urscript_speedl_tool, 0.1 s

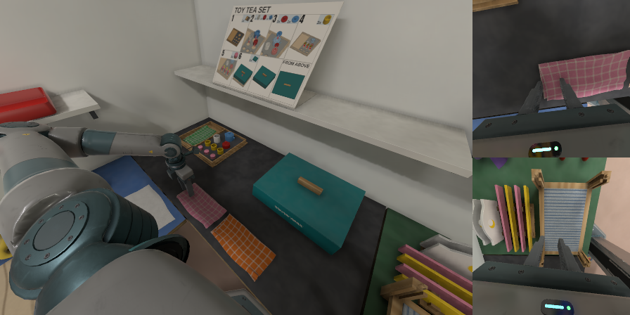R 516 397 -55, -2 100 1, -77 -1 -64, 36. L -223 598 436, 3 100 0, 73 -2 -68, 45. Base. Head 38 42. Camera 1378, 0 67 74, 100 0 0

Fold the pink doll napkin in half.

speedl(in_tool([0.000, 0.000, 0.000, 0.00, 0.00, 0.00]), a=5) # right
rq_move(184) # right
speedl(in_tool([0.003, 0.005, 0.024, 0.00, 0.00, 0.00]), a=5) # left
rq_move(165) # left
set_base([0.000, 0.000, 0.00])
set_head([0.00, 0.00])
